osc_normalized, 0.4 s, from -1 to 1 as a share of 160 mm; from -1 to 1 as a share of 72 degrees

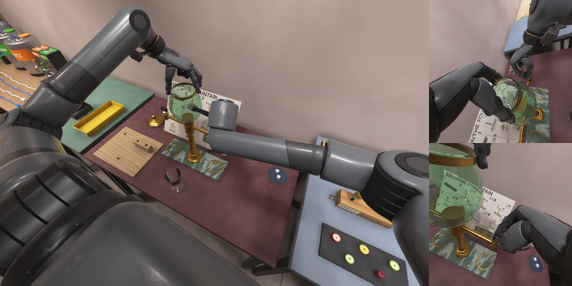R 504 283 305, -3 31 -95, 100 9 -1, 6, tips 17 34 123, 24 56 125, 6 57 125, -14 43 56. L 499 407 435, -1 -1 -100, -68 73 0, 85, tips 17 6 124, 28 -98 126, 6 -94 125, -14 -43 56. Camera 115 41 782, 53 33 -78, 53 -85 0

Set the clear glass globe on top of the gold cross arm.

[-0.001, 0.002, 0.000, 0.000, 0.000, 0.000, 1.00, 0.000, 0.000, 0.000, 0.000, 0.000, 0.000, 0.000, 0.000, 0.000, 0.000, 0.000, 0.000, 0.003, -0.018, 0.001, 0.004, 0.006, -0.625, -0.46, 0.000, 0.000, 0.000, 0.000, 0.000, 0.000, 0.000, 0.000, 0.000, 0.000, 0.000, 0.000]
